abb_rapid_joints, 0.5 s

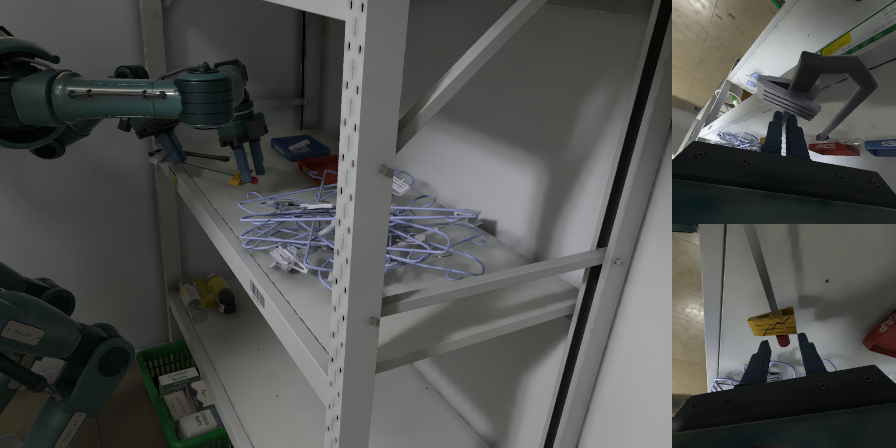R joints 96 57 -99 105 -100 93 -55, 467 -320 62, 7 -24 -97, 97 23 2, 38. L joints 42 3 -46 104 48 -90 -11, 419 -113 54, 14 -60 -79, 97 23 0, 7. Torso joints 244. Base. Camera -322 -1239 507, 69 59 -42, 67 -75 5
T_ROB_R: MoveAbsJ [96.0,56.8,-98.7,105.0,-100.4,93.3,-55.2], vmax, fine, tool0;
T_ROB_R: g_MoveTo 38.4;
T_ROB_L: MoveAbsJ [42.3,2.6,-46.5,104.0,48.1,-90.1,-10.5], vmax, fine, tool0;
T_ROB_L: g_MoveTo 7.0;
Set_torso [243.9];
Set_base [0.0,0.0,0.0];

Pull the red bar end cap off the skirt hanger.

T_ROB_R: MoveAbsJ [94.8,56.8,-99.1,104.9,-101.4,92.1,-54.8], vmax, fine, tool0;
T_ROB_L: MoveAbsJ [42.3,2.6,-46.5,104.1,48.0,-90.0,-10.5], vmax, fine, tool0;
T_ROB_L: g_MoveTo 0.0;
Set_base [-0.2,-0.2,0.0];
